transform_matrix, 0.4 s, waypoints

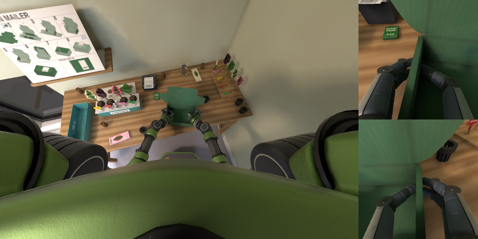R 494 -126 34, 82 -9 -57, -9 -100 4, 5, tips 0 -8 143, 12 14 146, -12 13 146. L 507 94 27, 83 3 -56, -2 -100 -7, 4, tips 0 10 143, 12 -12 146, -12 -11 146. Base. Head 0 69. Camera 83 -1 910, 36 0 -93, 0 -100 0
right matrix: 0.571 -0.088 0.816 0.494 -0.018 -0.995 -0.095 -0.126 0.821 0.040 -0.570 0.034; gripper: 0.005; thumb: 0.000 -0.008 0.143; index: 0.012 0.014 0.146; middle: -0.012 0.013 0.146
left matrix: 0.559 -0.017 0.829 0.507 -0.070 -0.997 0.026 0.094 0.826 -0.073 -0.559 0.027; gripper: 0.004; thumb: 0.000 0.010 0.143; index: 0.012 -0.012 0.146; middle: -0.012 -0.011 0.146
base: 0.000 0.000 0.000
head: -0.001 1.200

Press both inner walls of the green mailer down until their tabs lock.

right matrix: 0.551 -0.068 0.831 0.507 -0.018 -0.997 -0.070 -0.124 0.834 0.024 -0.551 0.035; gripper: 0.000; thumb: 0.000 -0.002 0.140; index: 0.012 0.004 0.142; middle: -0.012 0.002 0.142
left matrix: 0.543 -0.010 0.840 0.514 -0.054 -0.998 0.023 0.092 0.838 -0.058 -0.543 0.028; gripper: 0.000; thumb: 0.000 0.004 0.139; index: 0.012 -0.002 0.142; middle: -0.012 0.000 0.142
base: 0.000 0.000 -0.001
